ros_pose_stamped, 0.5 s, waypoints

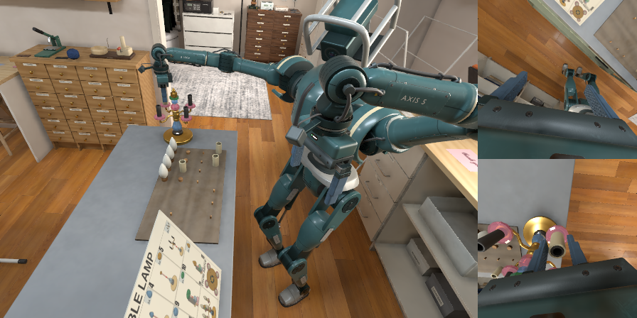R 512 -561 185, 1 1 -100, -12 -99 -1, 37. L 370 348 402, 0 0 -100, 0 -100 0, 110. Base. Camera 688 653 763, -34 -71 -62, -92 40 5
right_pose: {position: {x: 0.5119, y: -0.5607, z: 0.1855}, orientation: {x: -0.998, y: 0.059, z: -0.003, w: 0.004}}
right_gripper: {position: 0.0368}
left_pose: {position: {x: 0.3700, y: 0.3482, z: 0.4016}, orientation: {x: -1.000, y: -0.001, z: 0.000, w: 0.000}}
left_gripper: {position: 0.1100}
base: {forward: 0.0000, left: 0.0000, turn_left: 0.000}

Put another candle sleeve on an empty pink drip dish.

right_pose: {position: {x: 0.4856, y: -0.5527, z: 0.2353}, orientation: {x: -0.997, y: 0.076, z: 0.000, w: 0.002}}
left_pose: {position: {x: 0.3700, y: 0.3483, z: 0.4016}, orientation: {x: -1.000, y: -0.001, z: 0.000, w: 0.000}}
base: {forward: 0.0000, left: 0.0001, turn_left: 0.000}
